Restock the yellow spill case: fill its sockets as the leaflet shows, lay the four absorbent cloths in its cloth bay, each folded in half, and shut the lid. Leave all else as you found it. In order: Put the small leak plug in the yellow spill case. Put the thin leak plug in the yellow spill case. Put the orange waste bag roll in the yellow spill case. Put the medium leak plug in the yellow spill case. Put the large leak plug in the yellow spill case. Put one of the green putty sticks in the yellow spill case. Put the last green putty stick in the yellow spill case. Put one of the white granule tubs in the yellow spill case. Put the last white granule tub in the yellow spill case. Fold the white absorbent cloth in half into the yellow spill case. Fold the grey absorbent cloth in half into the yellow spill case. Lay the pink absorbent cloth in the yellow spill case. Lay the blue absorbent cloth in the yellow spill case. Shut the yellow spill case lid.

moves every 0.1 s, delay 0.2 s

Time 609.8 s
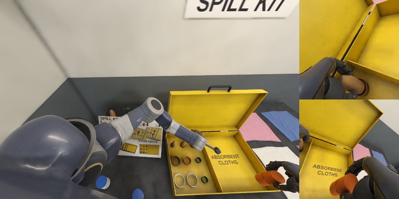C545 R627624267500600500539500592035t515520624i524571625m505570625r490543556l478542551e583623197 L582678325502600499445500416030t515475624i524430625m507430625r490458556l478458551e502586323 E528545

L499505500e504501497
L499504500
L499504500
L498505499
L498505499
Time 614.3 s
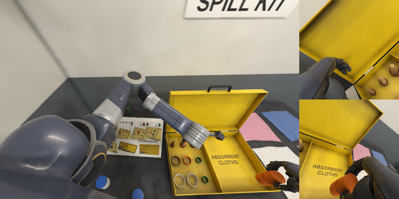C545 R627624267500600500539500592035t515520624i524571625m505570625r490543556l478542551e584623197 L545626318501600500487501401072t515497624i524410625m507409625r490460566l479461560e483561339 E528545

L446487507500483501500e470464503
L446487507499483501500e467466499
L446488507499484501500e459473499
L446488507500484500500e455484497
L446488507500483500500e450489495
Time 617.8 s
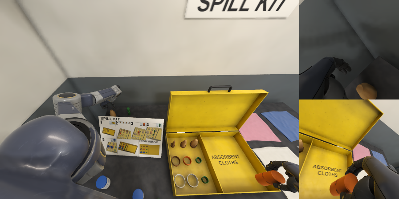C545 R627624267500600500539500592035t515520624i524571625m505570625r490543556l478542551e584623196 L414664393500600499599500485072t515497624i524410625m507409625r490460566l479461560e414577323 E528545

hold
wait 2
L501499499
L502499498
hold
hold
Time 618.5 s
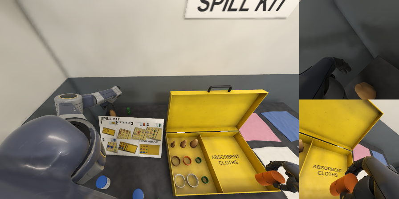C545 R627624267500600500539500592035t515520624i524571625m505570625r490543556l478542551e584623197 L414664393500600500599500485072t515497624i524410625m507409625r490460566l479461560e415578323 E528545

L500500499t500497500i500501500m500501500
L500507499t500495500
L501515499t500490500i499504500m500504500r500500498l500499498
L502522499t500497500i500501500m500501500r499500500l500499500
L501526499t500502500i500502500m500502500r500500501
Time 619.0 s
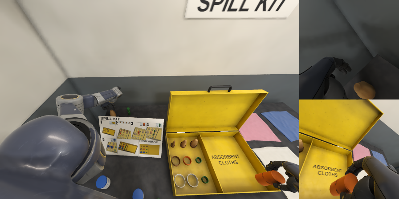C545 R627624267500600500539500592035t515520624i524571625m505570625r490543556l478542551e584623197 L415667393500600500599500485068t515494624i524410625m507410625r490460566l479461560e416579324 E528545

Rt500516497i499491498m501493498 L501529498r500500501l500500501e515515504
L501527498
L502520499
L501513499
L500506498
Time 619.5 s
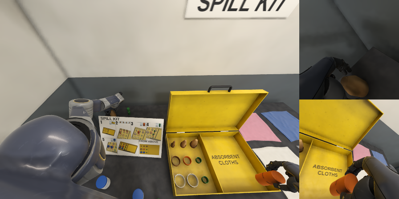C545 R627624267500600500539500592035t514520624i524571625m507570625r490543556l478542551e584623197 L416682393500600500599500485066t515494624i524413625m507412625r490460566l478460560e424589325 E528545

Rt502515497
L500499499
hold
Lt500494500i500504500m500504500
Lt500486500i500512500m500512500
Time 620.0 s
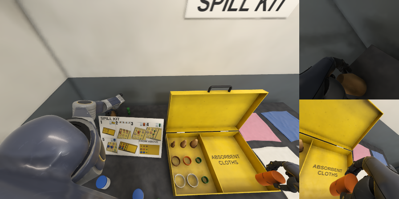C545 R627624267500600500539500592036t514520624i524571625m507570625r490543556l478542551e584623197 L416684393500600500599500485066t515494624i524413625m507412625r490460566l478461560e425590325 E528545

Li500512500m500512500
Lt500490500i500511500m500511500
Lt500497500i500501500m500501500
Lt500490499i499503499m500502499r500500497l501500498
Lt501483497i499506499m500505498
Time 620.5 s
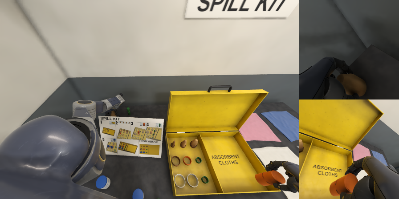C545 R627624267500600500539500592036t515520624i524571625m507570625r490543556l478542551e584623197 L416684393500600500599500485043t515483624i524424626m507424625r490460566l478461560e425590325 E528545

Rt503516497 Lt501483497i499508499m499507498r500500497l501500497
Lt501482497i499511499m499510498r500500497
Lt501483496i499512498r500500497l501500498
Lm500510498r500500497l500500498
Li499511498m500509498r500500497l500500498
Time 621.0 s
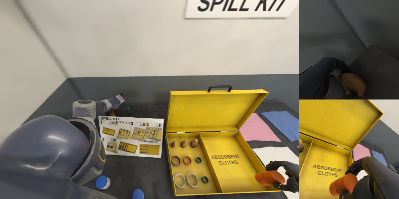C545 R627624267500600500539500592036t516520624i524571625m507570625r490543556l478542551e584623197 L416684393500600500599500485041t515480624i524424626m506424625r490460562l479460556e425590325 E528545

hold
Li499509498m500508498r500499497l500499498
hold
L500496499
L500481499t502482497i499509499r499499498l500499498
L500463498
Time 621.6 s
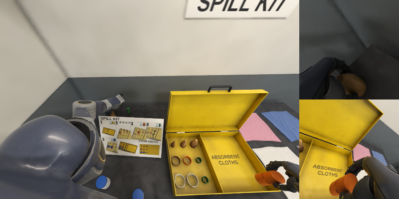C545 R627624267500600500539500592036t516520624i524571625m507570625r490543556l478542551e584623197 L416684393500600500599500485041t515481624i524424625m506425625r490459558l479459553e425590325 E528545

L500452498e478471498
L500447498t502482496i499510498r500498499e480468498
L500446498e483469497
L501446498t502483496i499509498m500507498e485470495
L501446498t502484497e488470496
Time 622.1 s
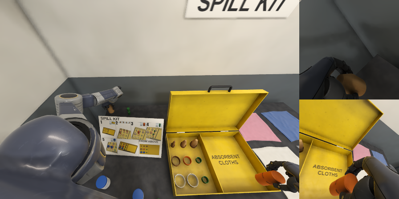C545 R627624267500600500539500592036t516520624i524571625m507570625r490543556l478542551e584623197 L416658393500600500599500485041t515481624i524424625m506425625r490457556l478459551e413575323 E528545

L501446498e491471497
L501446498t501483497e493472497
Rt500516497 L500446498e493473496
L501446498e497472497
L502447497e498471496
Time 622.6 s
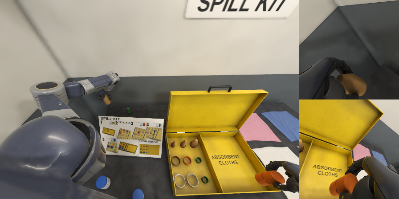C545 R627624267500600500539500592036t516520624i524571625m507570625r490543556l478542551e584623197 L416629392500600500599500485041t515481624i524424625m506425625r490457556l478459551e408558320 E528545

L504452494500501500500e498475495
L508458489500504500500e496478492
L517470481500507500500e494481489
Rt502515497i499492498 L524482473500510500500
L531491466499514500500
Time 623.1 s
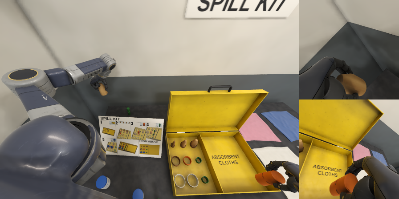C545 R627624267500600500539500592035t515520624i524571625m507570625r490543556l478542551e584623197 L421605387500600500598500479041t515481624i524424625m506425625r490457556l478459551e405545316 E528545

L535497462499516499500e492493487
L537499461500516499500
Rt501517497 L537500461500516500500
L537500461499516500500e498497497
L537500460499516499500
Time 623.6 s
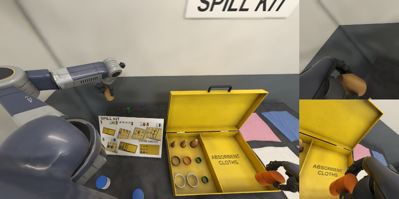C545 R627624268500600500539500592036t515520624i524571625m507570625r490543556l478542551e584623197 L440603368499600501588501452041t515481624i524424625m506425625r490457556l478459551e401541309 E528545

Rt501515497 L537500460500516499500e503506505
L537500461500516500500e506506511
L537500462499516499500e511503515
L537500461499516499500e516503520
L537500461499516500500e523509528
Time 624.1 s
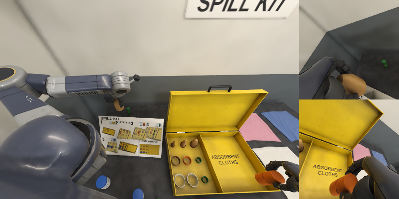C545 R627624268500600500539500592035t515520624i524571625m507570625r490543556l478542551e584623197 L458603348499600501571501430041t515481624i524424625m506425625r490457556l478459551e402542311 E528545

L538501462499516500500e531508534
L539505464499515499500e541511538
L539509467500515499500e551505537
L540516472500514500500e561493534
L541521476499513500500e567481526
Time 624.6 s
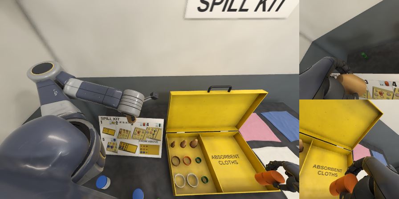C545 R627624268500600500539500592035t515520624i524571625m507570625r490543556l478542551e584623197 L479605328500600500547500412041t515481624i524424625m506425625r490457556l478459551e417546327 E528545

L541524479499513500500e571477516
L541525480500513500500e571488511
L541526480500513499500e566508507
L541526480499513499500e558520503
L540526481499513500500e552523499
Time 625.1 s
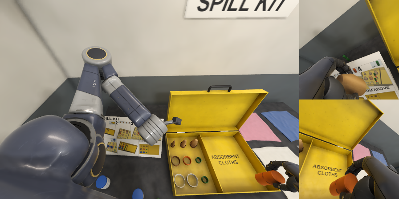C545 R627624267500600500539500592035t515520624i524571625m507570625r490543556l478542551e584623197 L502617316499600501523501403041t515481624i524424625m506425625r490457556l478459551e455539340 E528545

L540526481500513499500e549522494
L540527481500513499500e545522490
L540527481500513500500e541520488
L539527481500512499500e535525487
L537528483500512499500
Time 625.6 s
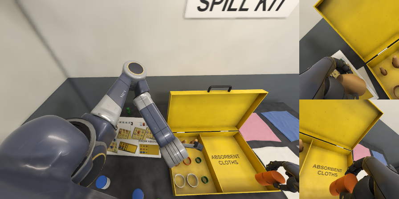C545 R627624267500600500540500592035t515520624i524571625m507570625r490543556l478542551e584623197 L527634304499600500496500400041t515481624i524424625m506425625r490457556l478459551e489553336 E528545

L532533487500511499500
L526538490500508499500
L517544494500506499500e515525488
L510546497499504499500e511525488
L504541499e503527492
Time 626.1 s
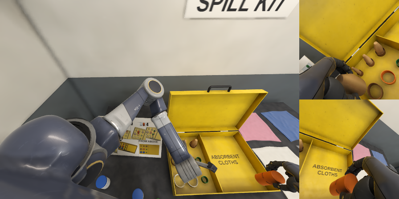C545 R627624268500600500539500592035t515520624i524571625m507570625r490543556l478542551e583623197 L544655298500600500478500402041t515481624i524424625m506425625r490457556l478459551e502567329 E528545

L499532499e494531496
L497517500e493522498
Le496508500
L499499500
hold
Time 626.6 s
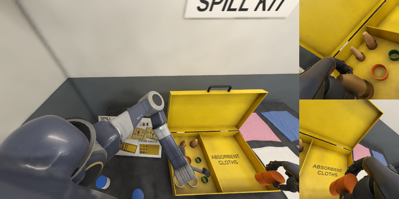C545 R627624268500600500539500592035t515520624i524571625m507570625r490543556l478542551e584623197 L545669298500600500477500403041t515481624i524424625m506425625r490457556l478459551e502579326 E528545

hold
hold
Rt502515498 L498499500
L497500500
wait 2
Rt501514497i499493499m500494498
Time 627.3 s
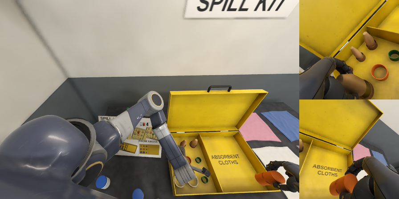C545 R627624268500600500539500592036t516520625i524571625m507570625r490543556l478542551e584623197 L545669298500600500477500403041t515481624i524425625m506425625r490457556l478459551e501579327 E528545

Rt501513497i499494499
Rt501512498m500495498 L499500499501500500500
Rt501511498 L499502499
Rt501513498 L498505499
Rt501514497i499493499m500494498 L498505499500500501500
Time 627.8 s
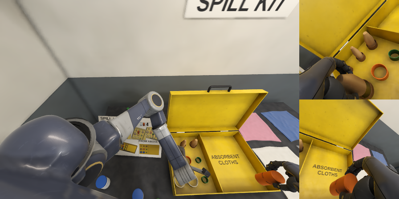C545 R627624268500600500539500592036t516520625i524571625m507570625r490543556l478542551e584623197 L545670298500600500477500403041t515481624i524424625m506425625r490457556l478459551e502579326 E528545

Rt501515497 L499505499
L499505499501500500500
Rt501513497 L499505499
L499505499
L499505499
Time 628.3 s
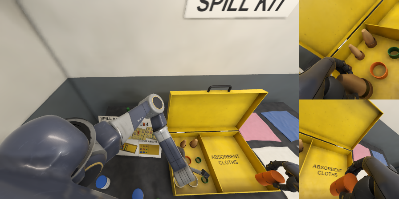C545 R627624268500600500539500592036t516520625i524571626m507570625r490543556l478542551e584623197 L545673297499600501477501403041t515481624i524424625m506425625r490457556l478459551e502582325 E528545

Rt501514497 L499504499
Rt501516497i499492498m499493498 L499504499
L498505500e497507499
L498505500e495509499
L499505500e496508499
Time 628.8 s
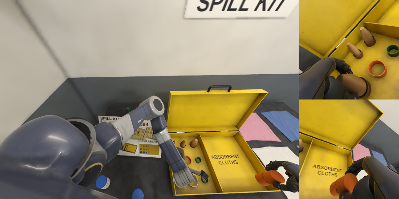C545 R627624268500600500539500592035t516520624i524571625m506570625r490543556l478542551e584623197 L545676297499600501477501403041t515481624i524424625m506425625r490457556l478459551e502584324 E528545

Rt501517497 L499505500e497507499
L499505500e497506499
Rt500517497 L499504499
Rt500515497 L498505499
L498505499
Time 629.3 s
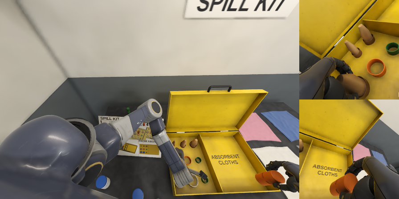C545 R627624268500600500539500592035t516520625i524571625m506570625r490543556l478542551e584623197 L545679297499600501477501403041t515481624i524424625m506425625r490457556l478459551e500588323 E528545

L499505500
Rt501514498 L499505500
L498505499
L498504499
Rt501513497i499493498m501494498 L499499500
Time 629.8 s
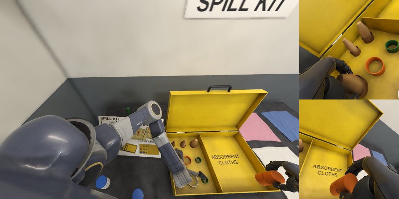C545 R627624268500600500539500592036t515520625i524571625m506570625r490543556l478542551e583623197 L545682297499600501477501403041t515481624i524424625m506425625r490457556l478459551e500590322 E528545

L499499499t502483496i498509499
Ri499494499
hold
Rt501513498
hold
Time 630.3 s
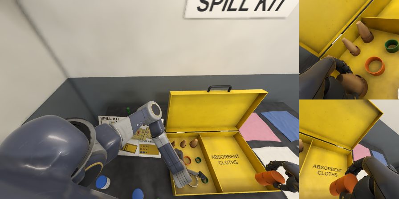C545 R627624268500600500539500592036t515520624i524571625m507570625r490543556l478542551e583623197 L545682297499600501477501403041t515480624i523424625m506424625r490457556l478459551e500590322 E528545

Rt501514497
Rt501517497i499492498m499493498 Lt501492499i499504500m500504500
Lt500501500i500499500m500499500
Lt500502500i500498500m500498500
Rt501516497 Lt500503500i500497500m500497500
Lt500504500i500497500m500497500
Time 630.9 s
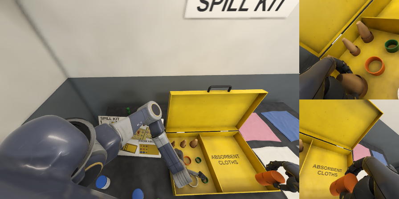C545 R627624268500600500539500592035t515520624i524571625m506570625r490543556l478542551e584623197 L545682297499600501477501403043t515481624i523422626m506423626r490457556l478459551e500590322 E528545

Lt500508500i500493500m500493500r500502502l500501501
Rt501515497 Li500496500m500495500r500501504l500501503
Lr500503505l501503504
Lr500501506l501501505
Lt500501500
Lr500500504l500500503
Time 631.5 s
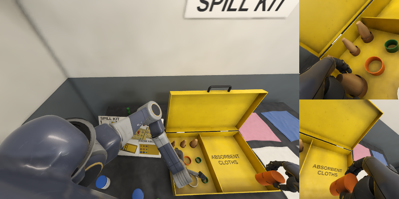C545 R627624268500600500539500592035t515520624i524571625m506570625r490543556l478542551e583623197 L545682297499600501477501403059t515490624i523416626m506416625r490459560l478461554e500590322 E528545

hold
Lr500500502l500500502
Lr500500502
hold
L499492500
L498480500
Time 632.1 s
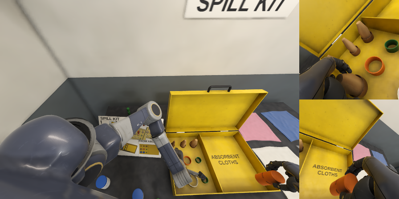C545 R627624268500600500539500592035t515520624i524571625m506570625r490543556l478542551e583623197 L545682297499600501477501403059t515490624i523416626m506416625r490460566l478461559e500590322 E528545

L498468500e499483509
L498459499t500499500m500501500e500477511
L496454501t500495500i501504500m500505500e497476512
L493454503500498501500e493477513
L488457505500497500500i500504500e489479513
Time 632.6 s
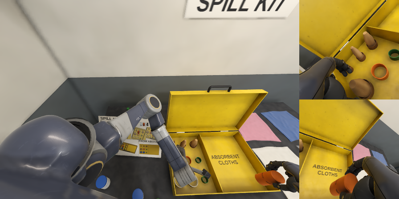C545 R627624268500600500540500592035t515520624i524571625m506570625r490543556l478542551e584623197 L544664298500600501477501403057t515489624i523417626m506417625r490460566l478461559e499580328 E528545

L482459507500496500500t500495500m500502500r500500499e485479514
L477460509500495500500t501500500r499500500e481479515
L475461511500494500500t500501500m501500500r499500500e478478515
L474462512499493500500t500502500m500499500r500500501e475480513
L473463512499493500500r501500500e477470511
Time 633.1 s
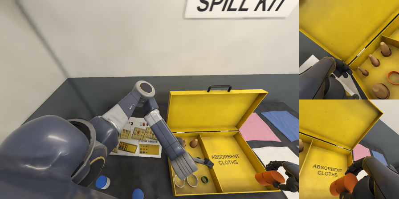C545 R627624268500600500539500592035t515520624i524571625m506570625r490543556l478542551e584623197 L535641302500600501485501401049t515485624i523420626m506421625r489460566l478461559e490568336 E528545

L471467512500492500500e480455509
L468471513500491500500e476457506
L464476514500489500500e468467506
L460481515500488501500e465468503
L458484516500487501500e460472501
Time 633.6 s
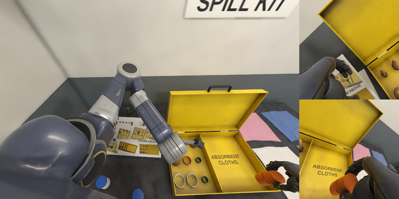C545 R627625267500600500539500592035t515520624i524571625m506570625r490543556l478542551e583623197 L518624310500600500502500400050t515486624i523420626m506420625r490460566l478461559e475549341 E528545

L457485516500486500500e452481499
L457486517500486500500e446485496
L457486517500486501500e443489492
L458487517500486501500e438505490
L460488518500487500500e434520485
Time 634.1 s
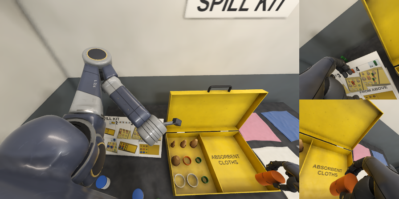C545 R627624267500600500539500592035t515520624i524571625m506570625r490543556l478542551e584623197 L495615319500600500528500404050t515486624i523420626m506420625r490460566l478461559e448538339 E528545

L463490522500487500500e438519479
L467493528501488500500e447513475
L474496534501489500500e459507476
L479499539500490500500e473493478
L482501541500491500500e483490483
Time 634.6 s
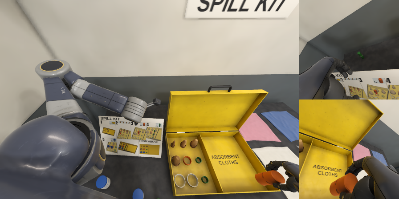C545 R627624268500600500539500592035t515520624i524571625m506570625r490543556l478542551e584623197 L477611334500600500550500413050t515486624i523420626m506420625r490460566l478461559e417546327 E528545

L483501542501491500500e489495489
L482501543501490500500e494500494
L482502543501490500500e497502498
L482502543501491500500e501503501
L482501543501491500500e503504503
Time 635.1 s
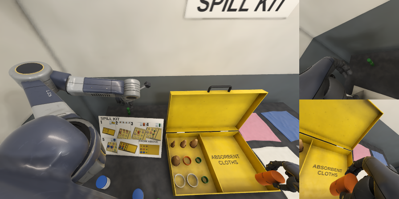C545 R627624268500600500539500592035t515520624i524571625m506570625r490543556l478542551e584623197 L467612358500600500565500424050t515486624i523420626m506420625r490460566l478461559e410544321 E528545

L483501542501491500500e506505506
L484501542501491500500e509505509
L484502542501491500500e510506510
L484504541501491500500e513507512
L485508536501492500500
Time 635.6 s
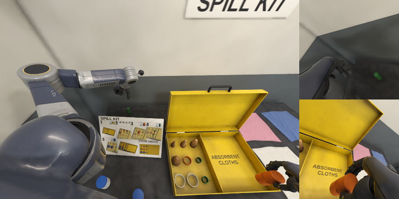C545 R627624267500600500539500592035t515520624i524571625m506570625r490543556l478542551e584623197 L459613380500600500576500435050t515486624i523420626m506420625r490460566l478461559e412545323 E528545

L488515529501494500500
L492525520501496500500
L496534512e510520509
L498541506501499501500e509522508
L499545503e509525506
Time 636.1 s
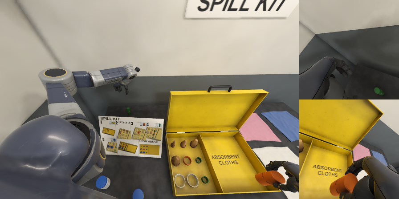C545 R627624267500600500539500592035t515520624i524571625m506570625r490543556l478542551e584623197 L452624397500600500583500445050t515486624i523420626m506420625r490460566l478461559e419554329 E528545

L500547501e508526504
L499546500e508526503
L499545501e511526503
L499546501500500500500e514528503
Rt500515497 L499539501e513524502
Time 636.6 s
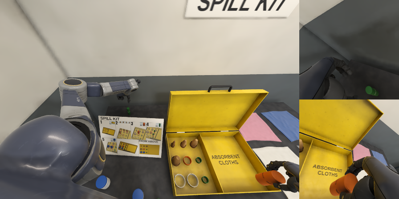C545 R627624267500600500539500592035t515520624i524571625m506570625r490543556l478542551e584623197 L451650399499600500584501445050t515486624i523420626m506420625r490460566l478461559e423568332 E528545

L499527500e509516501
L499513499
L500504499
hold
hold
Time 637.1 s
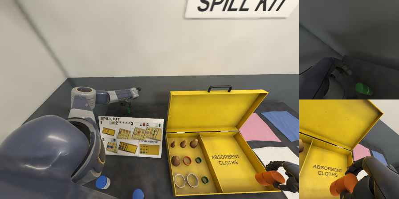C545 R627624267500600500539500592035t515520624i524571625m506570625r490543556l478542551e584623197 L451664400499600500584501445050t515486624i523421626m506420625r490460566l478461559e427576332 E528545

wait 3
L500499498
hold
hold
R498500499500499500500 L500499499
R492501503500496500500
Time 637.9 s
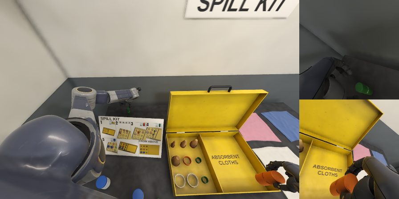C545 R627624267500600500539500592035t515520624i524571625m506570625r490543556l478542551e584623197 L451664400499600500584501445050t515486624i523421626m506420625r490460566l478461559e427576332 E528545

R484503507500492500500
R476505511500487500500
R471506513500484500500
R469506514500484500500
R469506514500484500500
